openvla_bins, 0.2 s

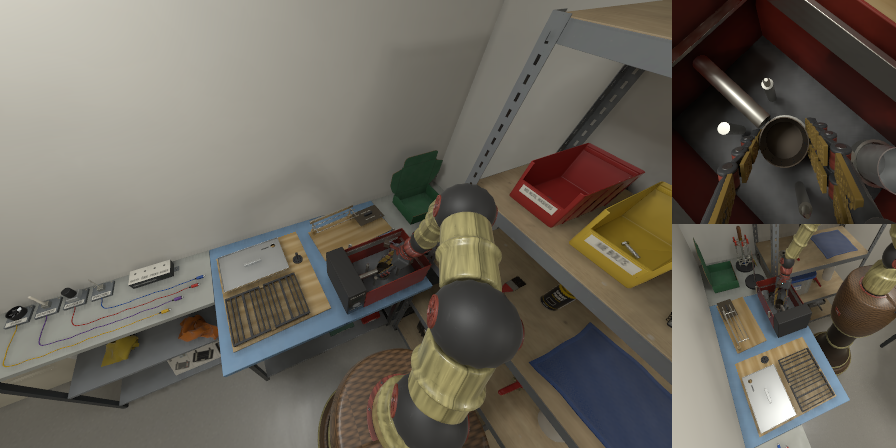R 210 199 1117, -36 49 80, 35 -72 60, 57. Base. Camera 1048, 0 -65 -76

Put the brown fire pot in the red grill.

128 128 128 128 128 128 131 128 128 128
